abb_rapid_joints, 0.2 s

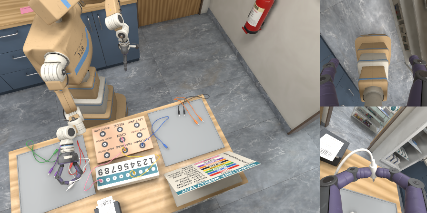R joints 7 17 60 124 47 -66 19, 148 -784 223, 14 -93 -33, -76 -32 56, 5, tips 0 -11 129, 0 10 130. L joints 118 -14 -103 78 -76 29 -87, 346 -18 188, 0 0 -100, 0 -100 0, 126, tips 0 75 146, 0 -74 147. Torso joints 530. Base. Camera 520 -963 1310, 3 48 -88, 100 0 3
T_ROB_R: MoveAbsJ [6.6,16.8,60.2,124.0,46.6,-65.5,19.4], vmax, fine, tool0;
T_ROB_R: g_MoveTo 4.8;
T_ROB_R: Set_thumb [0.0,-11.4,128.8];
T_ROB_R: Set_index [0.0,10.0,130.2];
T_ROB_L: MoveAbsJ [117.8,-14.4,-102.7,78.0,-76.1,29.4,-87.0], vmax, fine, tool0;
T_ROB_L: g_MoveTo 126.1;
T_ROB_L: Set_thumb [0.0,74.6,146.0];
T_ROB_L: Set_index [0.0,-74.0,146.6];
Set_torso [530.3];
Set_base [0.0,0.0,0.0];

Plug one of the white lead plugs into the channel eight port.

T_ROB_R: MoveAbsJ [19.0,10.3,47.2,119.3,60.1,-43.5,23.8], vmax, fine, tool0;
T_ROB_R: g_MoveTo 0.0;
T_ROB_R: Set_thumb [0.0,0.4,121.6];
T_ROB_R: Set_index [0.0,-11.2,114.9];
T_ROB_L: MoveAbsJ [117.7,-14.3,-102.8,77.9,-76.0,29.5,-87.1], vmax, fine, tool0;
Set_base [0.0,0.1,0.0];
